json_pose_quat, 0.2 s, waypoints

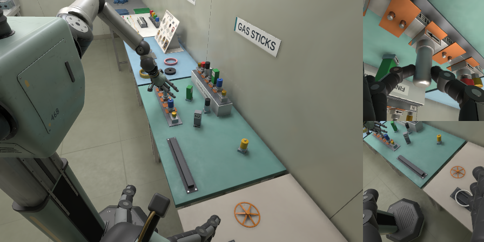R 420 -277 461, 25 78 -58, 91 -39 -13, 126, tips 0 -75 145, 23 74 147, 0 74 147, -23 74 147. L 308 628 110, 28 35 -89, -84 54 -5, 16, tips 0 17 143, 23 -87 141, 0 -17 145, -23 -79 145. Base. Camera 450 -425 798, -3 75 -67, 100 4 0
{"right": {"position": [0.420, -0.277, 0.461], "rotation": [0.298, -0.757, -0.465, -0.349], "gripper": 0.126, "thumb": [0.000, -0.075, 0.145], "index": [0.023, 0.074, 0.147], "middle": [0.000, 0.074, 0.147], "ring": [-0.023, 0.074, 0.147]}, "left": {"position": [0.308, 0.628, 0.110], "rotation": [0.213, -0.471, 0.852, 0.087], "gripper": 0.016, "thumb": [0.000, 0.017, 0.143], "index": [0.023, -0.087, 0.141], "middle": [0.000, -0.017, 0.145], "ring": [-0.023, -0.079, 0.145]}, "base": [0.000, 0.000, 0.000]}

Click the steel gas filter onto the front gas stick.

{"right": {"position": [0.422, -0.274, 0.462]}, "left": {"position": [0.307, 0.629, 0.108], "rotation": [0.205, -0.470, 0.854, 0.085], "gripper": 0.002, "thumb": [0.000, -0.010, 0.128], "middle": [0.000, 0.029, 0.115], "ring": [-0.023, -0.080, 0.144]}}
